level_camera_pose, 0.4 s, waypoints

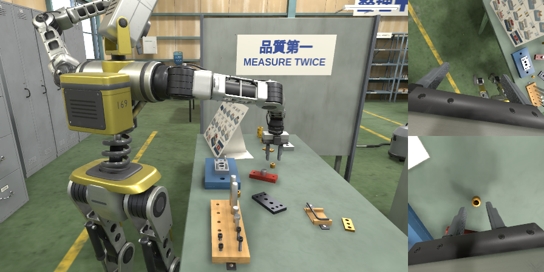R 321 457 1119, 0 100 0, 100 0 -2, 42. L -337 -11 1271, 19 96 22, 78 0 -63, 110. Base. Camera 509, 0 30 95, 100 0 0
R580614530500600500600500498042 L416497568519596522578500437110 B500500500

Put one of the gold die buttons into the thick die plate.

R581620530
